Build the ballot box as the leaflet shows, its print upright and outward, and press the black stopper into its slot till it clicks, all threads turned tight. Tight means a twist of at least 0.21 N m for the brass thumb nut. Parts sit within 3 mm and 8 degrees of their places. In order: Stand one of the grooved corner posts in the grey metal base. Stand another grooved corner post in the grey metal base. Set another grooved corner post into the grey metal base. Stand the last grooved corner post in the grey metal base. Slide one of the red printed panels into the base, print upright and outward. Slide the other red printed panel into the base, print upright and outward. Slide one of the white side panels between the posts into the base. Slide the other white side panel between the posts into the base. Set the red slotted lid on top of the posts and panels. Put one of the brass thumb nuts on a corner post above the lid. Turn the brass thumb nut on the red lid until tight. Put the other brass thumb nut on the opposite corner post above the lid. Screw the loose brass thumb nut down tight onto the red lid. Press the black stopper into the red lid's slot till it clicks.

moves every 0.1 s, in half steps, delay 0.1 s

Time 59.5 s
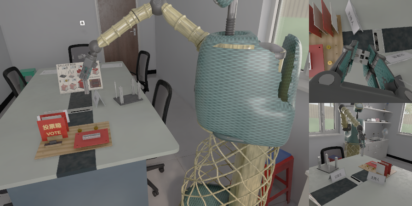C524 R374609618452587506514501599024e506501628

R540498614500534500500
R540500617502534499500
R539498615502534499500
R540498614500534500500
R540498614500534500500
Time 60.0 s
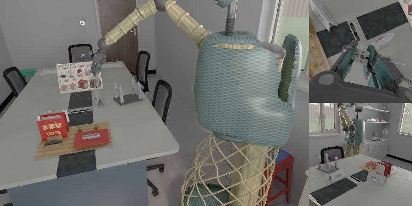C524 R385609649456588520544502590024e512496631

R540498614502534499500
R540498614502534499500
R540498613500534500500
R540498613500534500500
R540498613502532499500
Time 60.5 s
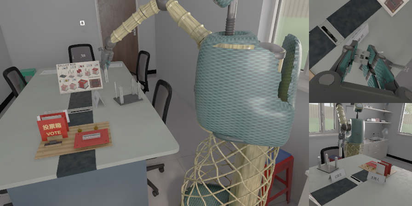C524 R397609680464588532570502572024e516496636

R539500611502532499500
R534504593500528500500
R527510572500522500500
R514520540502512499500
R504524512503504501500
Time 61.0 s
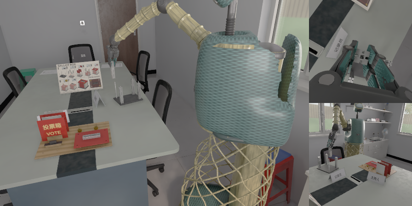C524 R406611707474588540586502551024e517500642

R499516498
hold
hold
hold
R501506497
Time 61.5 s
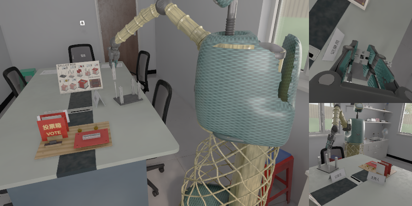C524 R407614708475588541587502549024e515502642

R500512496502500499500
R501514497
R501510497502500499500
R501508497
R501506497
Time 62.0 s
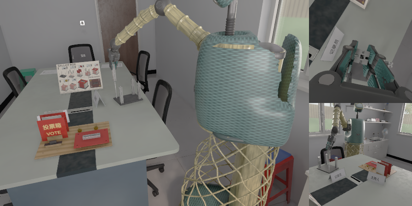C524 R407618708476587542587501549024e513503641

R499506498
R500506500
R502504499
hold
hold
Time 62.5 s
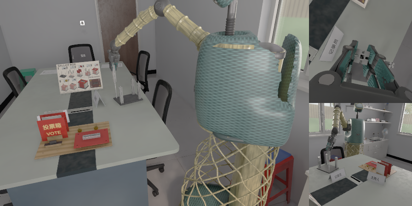C524 R407620708476587542587501549024e512504641

hold
hold
R499514498
R499534498
R500552500
R500560500
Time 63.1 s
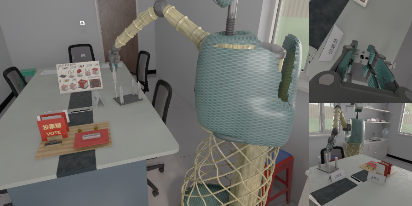C524 R407623708476587542587501549024e511506641

R502562499
R501562497
R501562497
R501564497
R502564499
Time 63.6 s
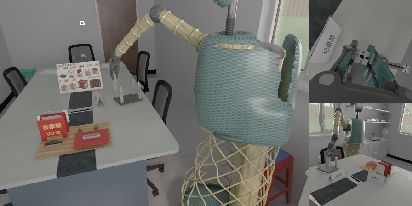C524 R407640708476587542587501549024e504515641

R500562500
R499552498
R501542497
R501530497
R502522499
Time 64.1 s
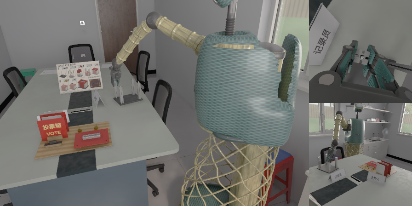C524 R407656709476587542587501549024e498525640

R500510500
hold
hold
R502500499498500501517
hold
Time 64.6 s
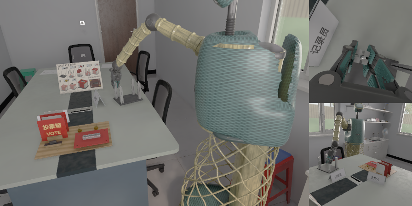C524 R407659709476587542587501549024e497527641

R501500497500500500500
hold
hold
hold
R505480493
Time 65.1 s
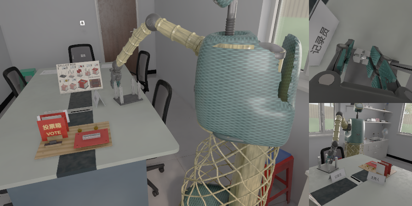C524 R407660708475587542587501549041e497527641

R509458484
R508428480
R506412474500498500500
R499418446501490502500
R491440414503482501500
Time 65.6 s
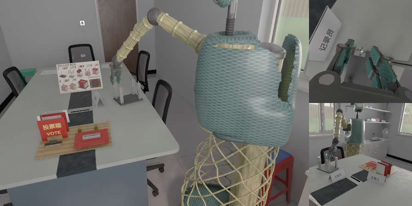C524 R408644703474587541586502550041e503512636

R482464390503478501500
R478480378503474501500
R477490376503472501500
R474492378501472502497
R469490378501472502497
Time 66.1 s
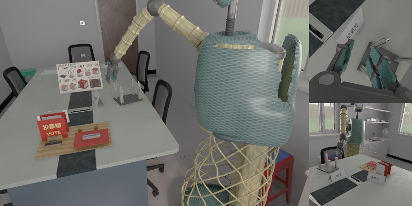C524 R403637676465586538574501567041e501502621

R465488378501472502500
R460488378501472502500
R458488379501472502500
R455490381501472502500
R454490384502472504496
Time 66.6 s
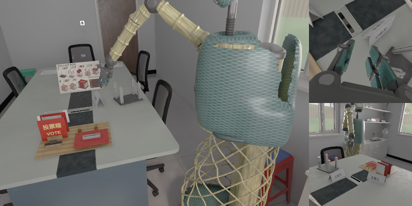C524 R392634641454584528552501585038e497497603

R451490386500472504500
R447488383499472503500
R444488387499472503500
R444490390500472504496e484518486
R443490388500472504500e481522490
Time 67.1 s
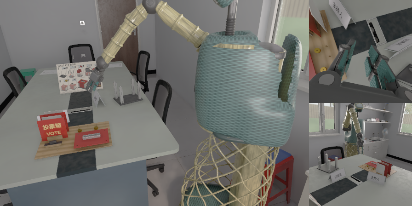C524 R379631613447583517531501595034e495499598

R440490387500472504500e480530504
R437488391500472504497e477538517
R436490393499472503495e475548520
R434488393499470503500
R435490390498470505497
